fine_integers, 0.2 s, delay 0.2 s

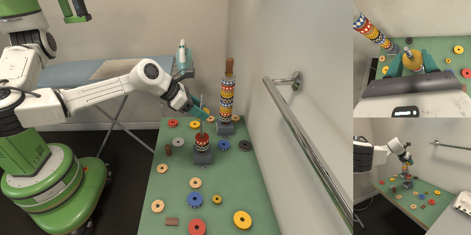R 920 -143 249, 71 12 -69, 17 -98 0, 50. Base. Camera 904 -669 640, -11 78 -62, 99 7 -9
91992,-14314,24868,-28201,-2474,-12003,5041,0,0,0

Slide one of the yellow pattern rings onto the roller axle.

91924,-14310,16072,-28212,-2438,-12032,4048,3,2,4
